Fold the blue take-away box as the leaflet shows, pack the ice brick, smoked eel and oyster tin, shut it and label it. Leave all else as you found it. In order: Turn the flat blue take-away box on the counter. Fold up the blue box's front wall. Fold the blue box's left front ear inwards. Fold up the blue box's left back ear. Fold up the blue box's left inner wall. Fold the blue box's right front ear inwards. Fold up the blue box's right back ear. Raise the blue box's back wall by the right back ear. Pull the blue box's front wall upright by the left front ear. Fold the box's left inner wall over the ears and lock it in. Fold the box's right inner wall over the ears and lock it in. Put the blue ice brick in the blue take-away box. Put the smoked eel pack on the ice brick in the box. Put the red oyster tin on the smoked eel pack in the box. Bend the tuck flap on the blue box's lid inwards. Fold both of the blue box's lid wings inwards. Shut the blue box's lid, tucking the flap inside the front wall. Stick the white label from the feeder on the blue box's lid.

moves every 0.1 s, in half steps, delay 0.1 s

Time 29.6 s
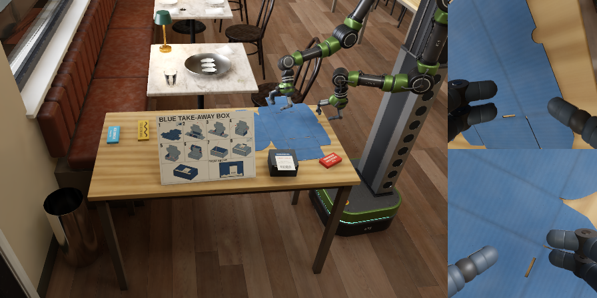C540 R579776666467593487432486572040t500472629i512528630m488531635e664696715 L637775646459590512587543475044t500531629i512470631m488470630e727704619

R504484518514474496500t500496501i500503501m500500496 L490488568553436496500
L488488568552436499500
Rm500501500 L492490556543448499500
R503498501 L496494535528468499500
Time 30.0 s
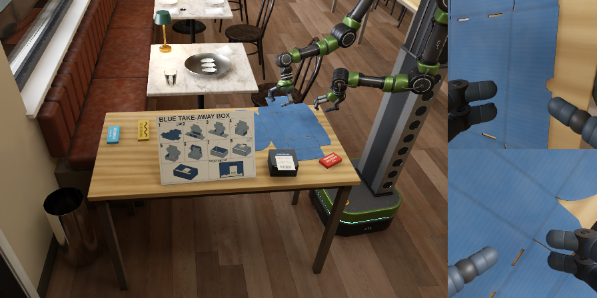C540 R579774669470595489423483562043t500470629i512529630m488530631e661695714 L635773657454586522588542521044t500531629i512470630m488470630e727704619

hold
hold
hold
hold
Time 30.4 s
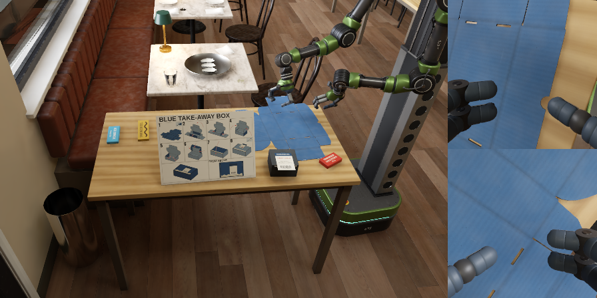C540 R579774669470595489423483561044t500469629i512530630m488530631e661695714 L634772660452584525586539533044t500531629i512470630m488470630e728704618

hold
hold
R504500498
L503502501
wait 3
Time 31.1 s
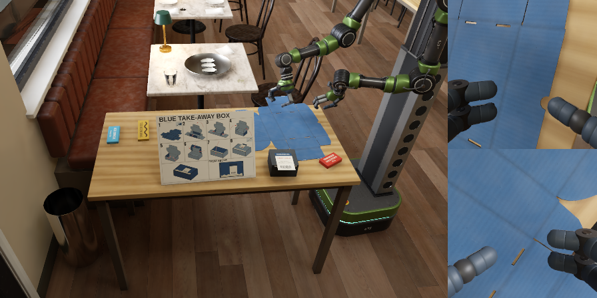C540 R579774669470595489423483561044t500469629i512530630m488530631e661695714 L634773660452584525586539533044t500531629i512470630m488470630e728704618

hold
R500506500e496506500 L502508499e500508500
R500518500e496518500 L502518499e500520500
R502526499e496528500 L502528499e500530500
R503522501e497524499 L502522499e500526500
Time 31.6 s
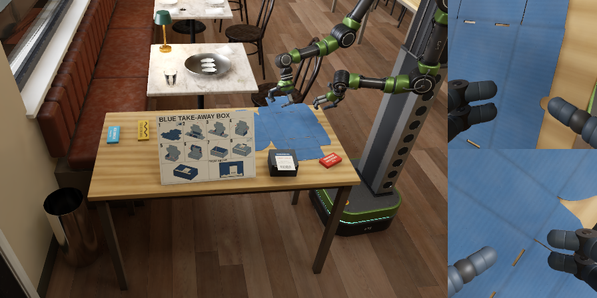C540 R579775669470595489423483561044t500469629i512530630m488530631e661696714 L634774660452584525586539533044t500531629i512470630m488470630e728705618

hold
hold
R503500501 L503500501
hold
